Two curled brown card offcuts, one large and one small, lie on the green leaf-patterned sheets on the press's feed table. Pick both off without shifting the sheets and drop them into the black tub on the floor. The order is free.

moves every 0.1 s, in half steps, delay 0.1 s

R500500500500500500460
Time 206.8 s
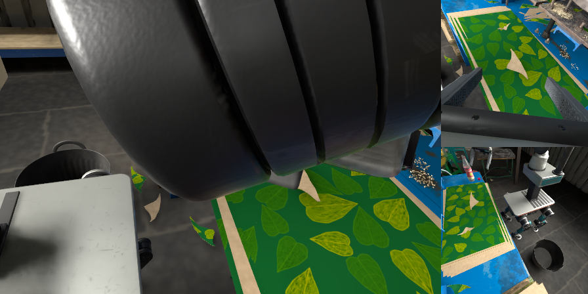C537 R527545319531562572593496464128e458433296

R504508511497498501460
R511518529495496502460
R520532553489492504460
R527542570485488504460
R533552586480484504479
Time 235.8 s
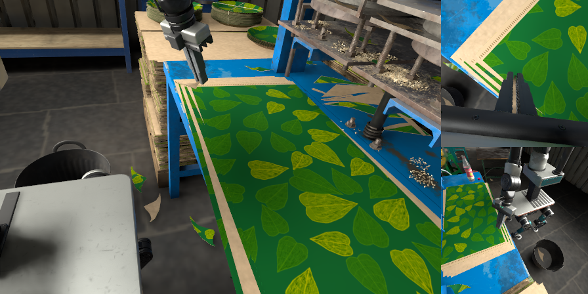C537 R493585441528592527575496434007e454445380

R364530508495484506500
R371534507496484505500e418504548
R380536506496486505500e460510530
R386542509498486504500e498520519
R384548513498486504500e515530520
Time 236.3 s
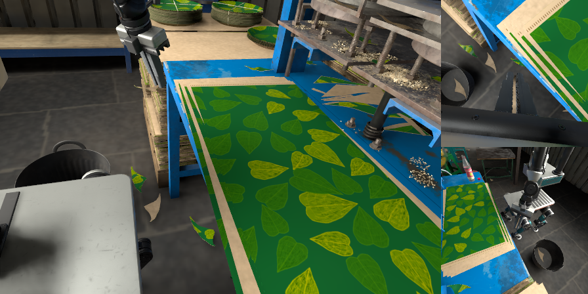C537 R464592443521594526583497444007e437444390

R380554517498486504500e511542529
R379560519499486502500e504552539
R383566521501486503500e497562545
R384570523503486503500
R387574525503486503500
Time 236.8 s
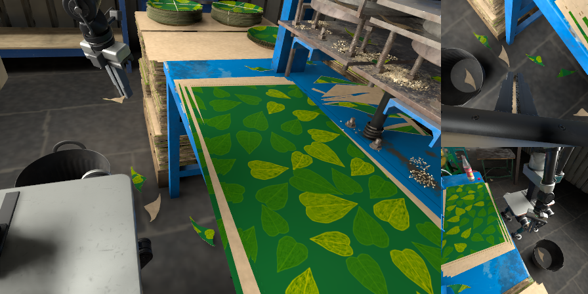C537 R440603446517595527588498452007e438454397

R391578527504486502500
R394582528504486502500
R399586528504488500500
R402588530504488500500
R404590531504488500500e448602540
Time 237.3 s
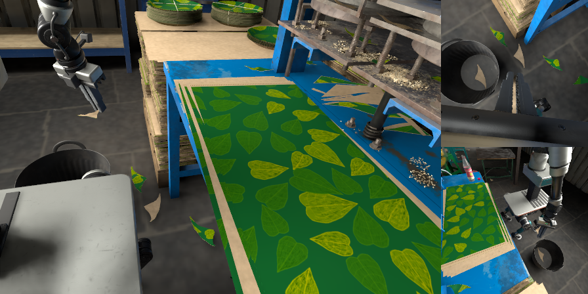C537 R413623453513594531593500462007e433473409

R408592532507488499500e440602534
R410594533507490499500
R412596534509490500500
R413596537509490500500
R415598536510490498500
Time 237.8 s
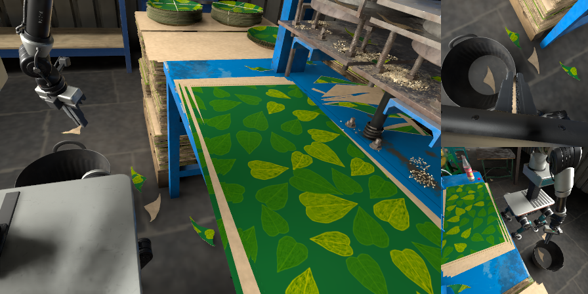C537 R393645460511592537595500470007e419497416

R414598538510490498500
R419600537512490497500e408614484
R420598540512492497500
R421596538512492497500
R429586535512494499500
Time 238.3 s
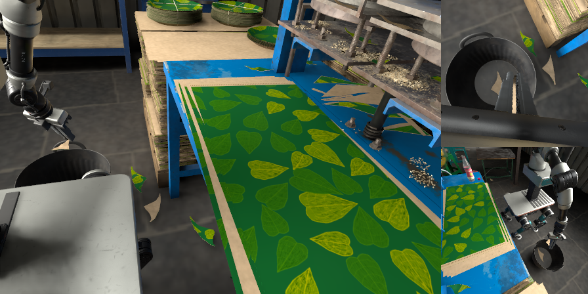C537 R374667469511589544597500477007e401523414

R439576531512494499500
R453560527510494498500
R465542519507496499500
R479522512
hold
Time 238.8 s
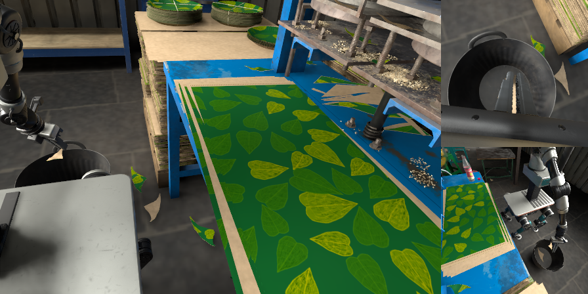C537 R363682474510586550598499481007e387546403

hold
R500500500
hold
hold
R500500500500500500540
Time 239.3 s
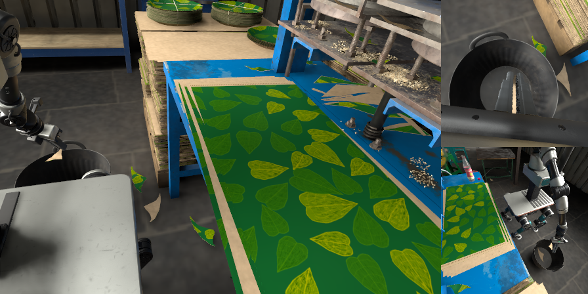C537 R362682475510586551598500481007e386548401

R500500500500500500540
R500500500500500500540
R500500500500500500540
R500500500500500500540
R500500500500500500540
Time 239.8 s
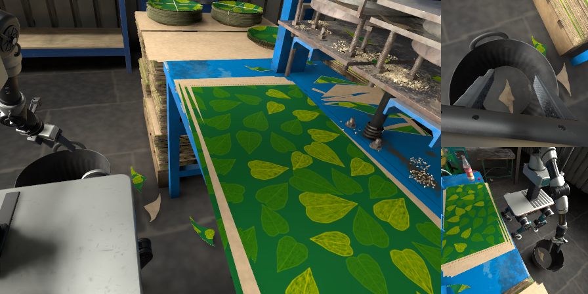C537 R362682475510586551598500481091e386548401

R500500500500500500529
hold
R501492498
R503476495
R504454491
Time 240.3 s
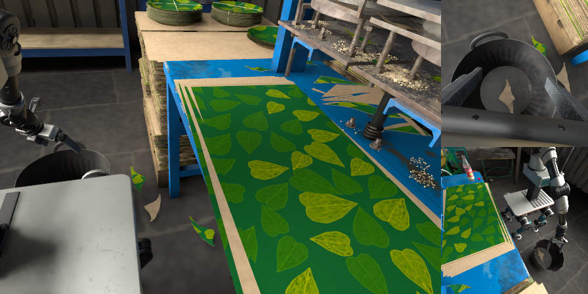C537 R362682474510586551598500481128e386548402

R506432487
R506418483e518398548
R507408481e517392543
R506406478
R507412479
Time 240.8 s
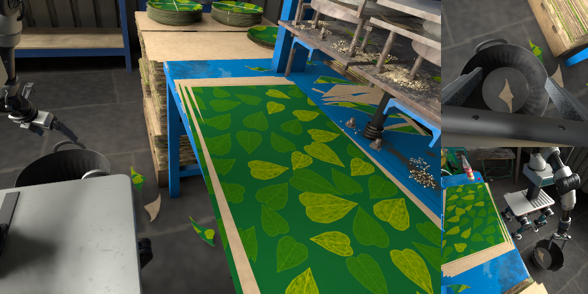C537 R363665471510585551598500481128e390529411

R506424483
R504438486
R502456490
R501476494
hold
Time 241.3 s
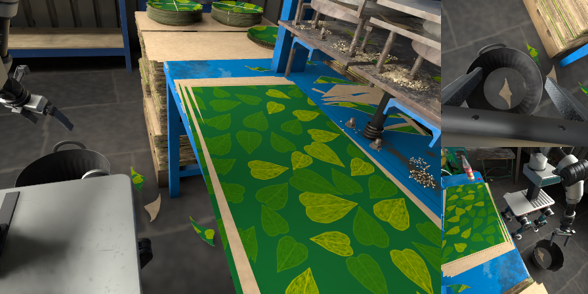C537 R364650467510586551598500481128e394512416

R500498500
hold
hold
hold
hold
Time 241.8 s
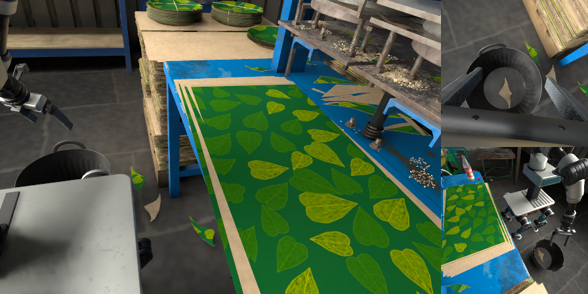C537 R364650467510586551598500481128e395511416

hold
hold
hold
hold
hold
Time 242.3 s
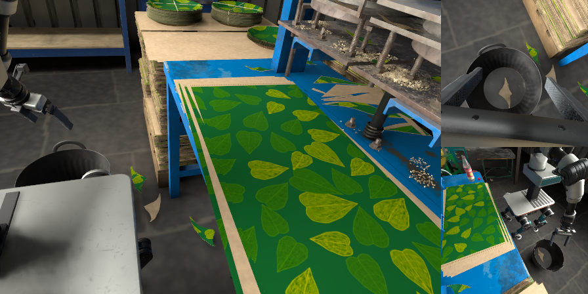C537 R364650467510586551598500481128e395511416

done
